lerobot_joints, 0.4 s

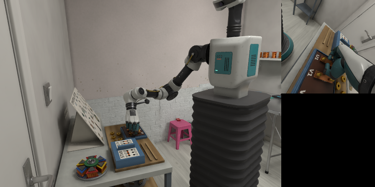R joints 1 39 105 68 -78 -56, 405 -316 37, 7 -2 -100, 43 90 2, 6, tips 17 31 106, 18 59 108, 7 44 66, -10 42 59, -22 41 54. Torso joints 442. Base. Camera 936 461 493, -58 -78 -23, -80 60 -3
{"j1.pos": 1.1, "j2.pos": 38.7, "j3.pos": 105.1, "j4.pos": 68.3, "j5.pos": -77.5, "j6.pos": -55.9, "grip.pos": 6, "thumb_x.pos": 17.5, "thumb_y.pos": 31.1, "thumb_z.pos": 105.8, "index_x.pos": 18.4, "index_y.pos": 59.4, "index_z.pos": 107.8, "middle_x.pos": 6.6, "middle_y.pos": 44.4, "middle_z.pos": 66.3, "ring_x.pos": -9.8, "ring_y.pos": 41.7, "ring_z.pos": 59.3, "little_x.pos": -21.7, "little_y.pos": 40.6, "little_z.pos": 53.6, "t1.pos": 441.8, "forward.pos": 0.0, "left.pos": 0.0, "turn_left.pos": 0.0}

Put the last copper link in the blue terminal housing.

{"j1.pos": 1.3, "j2.pos": 38.2, "j3.pos": 104.6, "j4.pos": 68.0, "j5.pos": -77.9, "j6.pos": -56.2, "grip.pos": 0, "thumb_x.pos": 17.2, "thumb_y.pos": 35.3, "thumb_z.pos": 103.9, "index_x.pos": 18.8, "index_y.pos": 55.6, "index_z.pos": 106.4, "middle_x.pos": 6.6, "middle_y.pos": 44.4, "middle_z.pos": 64.3, "ring_x.pos": -9.8, "ring_y.pos": 42.2, "ring_z.pos": 57.8, "little_x.pos": -21.7, "little_y.pos": 41.6, "little_z.pos": 52.1, "t1.pos": 441.8, "forward.pos": 0.0, "left.pos": -0.1, "turn_left.pos": 0.0}
